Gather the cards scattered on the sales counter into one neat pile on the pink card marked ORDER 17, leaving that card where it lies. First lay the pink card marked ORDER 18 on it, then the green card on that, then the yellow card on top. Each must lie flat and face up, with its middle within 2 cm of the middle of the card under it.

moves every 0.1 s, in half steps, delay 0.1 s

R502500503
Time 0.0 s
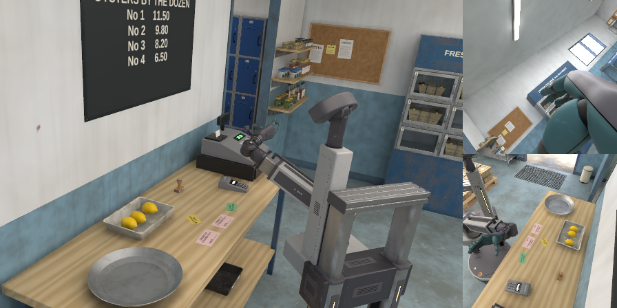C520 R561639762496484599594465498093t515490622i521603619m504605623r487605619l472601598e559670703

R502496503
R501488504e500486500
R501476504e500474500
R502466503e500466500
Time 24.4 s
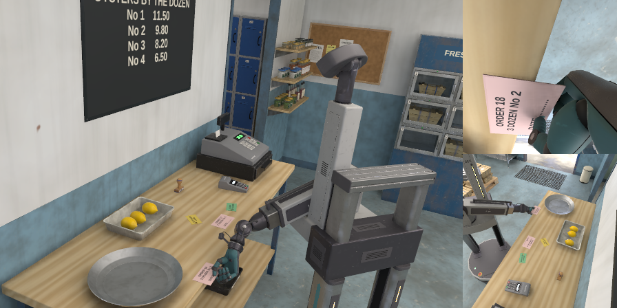C520 R509747572433514427535593485000t517539603i520552602m507534580r491530573l483531565e557704619

Rm500499496r500499496l501499496
Rm500499496r500499496l501500496
R501492502m500499496r500499496
R502482503m500499496r500500496l500500498
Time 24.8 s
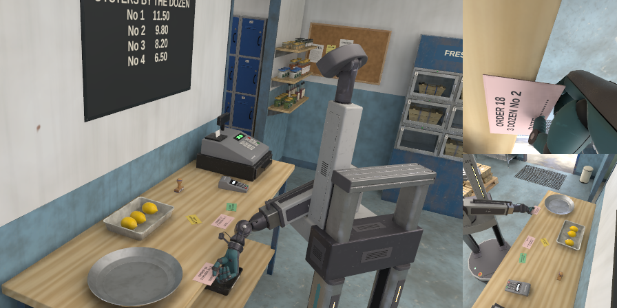C520 R509747572433514427535593485000t517539603i520552602m507532576r492529569l483530560e557704619

R499468510501500497500t501507496m500500497r500500496l500500498
R494452523499500496500
R487448549500502493500t501507496i501495497m500501498r500500497
R480458578500502488500
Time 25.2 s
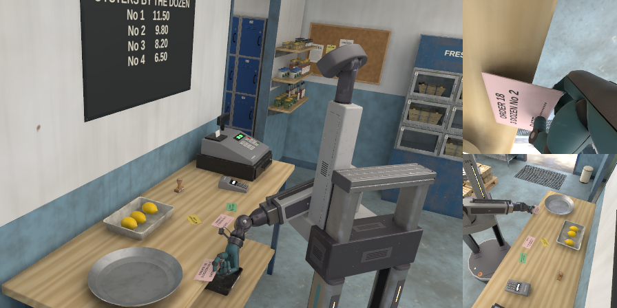C520 R508741574433515427537592486000t518540603i520551601m507532572r492529566l483530557e556698621

R475468596499502484500
R476476605499502484500
R481482609497502485500
R488488609495502484500
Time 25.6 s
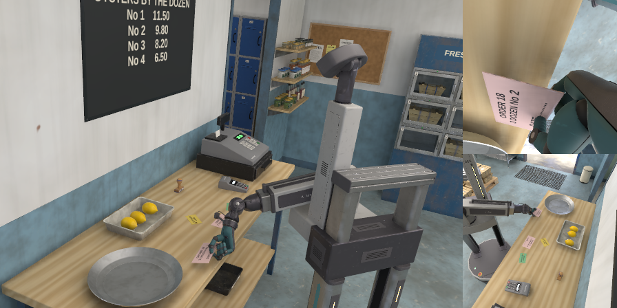C520 R503733593434522428546587485000t518540603i520551601m507533571r492529565l483530556e550690636

R493492610493502486500
R496498610493502486500
R500504610493502486500
R508508610491502487500
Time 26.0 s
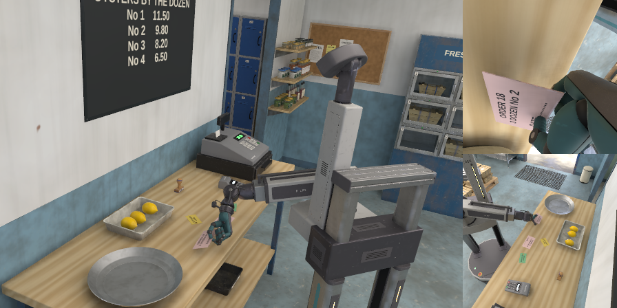C520 R502732617436526428556581480000t518540603i520551601m507533571r492529565l483530556e545689657

R513508611490502488500
R517508609488502489500
R523506607488502489500
R527504607487502492500
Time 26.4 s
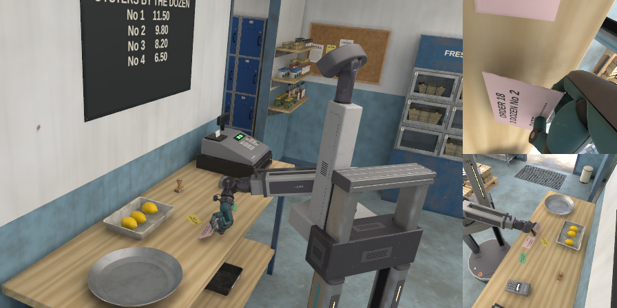C520 R505734640438527427563573473000t518540603i520551601m507533571r492529565l483530556e544692678

R532500606486500493500
R537494603486500493500
R537490593487500494500
R536490580488500496500
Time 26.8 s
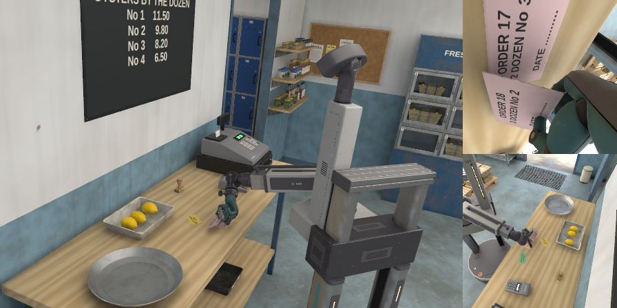C520 R513733665439522424567565465000t518540603i520551601m507533571r492529565l483530556e549695703

R527492559491500497500
R518494538493502497500
R510496522
hold
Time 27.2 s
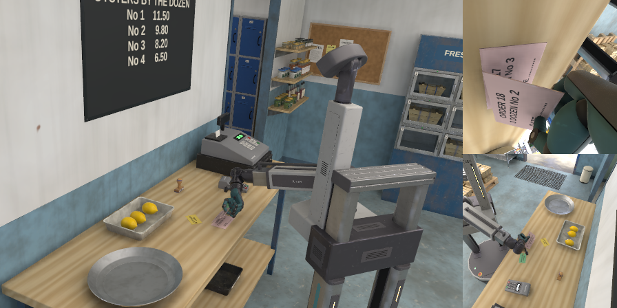C520 R518731676439519423568562461000t518540603i520551601m507533571r492529565l483530556e552696711

hold
R501500502
hold
R502502503
R502510503502500499500
